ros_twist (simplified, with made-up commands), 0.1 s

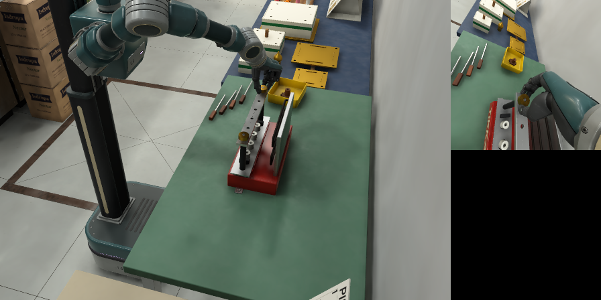R 541 27 196, 1 0 -100, 44 90 1, 22, tips 14 28 124, 24 65 125, 6 65 125, -10 42 56, -22 42 51. Base. Camera 734 -1131 918, -20 74 -65, 96 27 1

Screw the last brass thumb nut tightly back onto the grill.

twist: {linear: {x: 0.000, y: 0.003, z: -0.011}, angular: {x: -0.02, y: -0.02, z: 0.72}}
gripper: {position: 0.009}
thumb: {thumb_x: -0.009, thumb_y: -0.072, thumb_z: 0.010}
index: {index_x: 0.000, index_y: 0.030, index_z: 0.010}
middle: {middle_x: 0.000, middle_y: 0.040, middle_z: 0.011}
ring: {ring_x: 0.000, ring_y: 0.000, ring_z: 0.000}
little: {little_x: 0.000, little_y: 0.000, little_z: 0.000}
cmd_vel: {linear: {x: 0.000, y: 0.000}, angular: {z: 0.00}}
